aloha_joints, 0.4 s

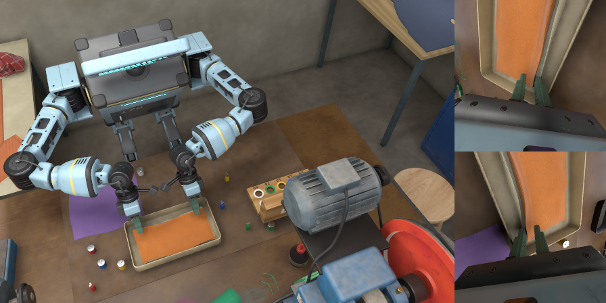R joints 124 37 -90 107 65 -81 -17, 590 -148 37, 42 0 -91, 91 -1 42, 18. L joints 131 20 -98 98 69 -79 -8, 594 52 39, 43 1 -90, -90 0 -43, 18. Torso joints 264. Base. Camera 1292 -89 1239, -58 22 -78, 37 93 -1
[2.291, 0.358, -1.717, 1.717, 1.204, -1.374, -0.144, 0.17, 2.171, 0.643, -1.572, 1.874, 1.138, -1.420, -0.302, 0.16, 0.264, 0.000, 0.000, 0.000]

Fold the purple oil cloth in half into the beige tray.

[2.345, 0.373, -1.697, 1.775, 1.256, -1.416, -0.120, 0.17, 2.212, 0.661, -1.539, 1.930, 1.187, -1.477, -0.283, 0.16, 0.265, 0.000, 0.000, 0.000]
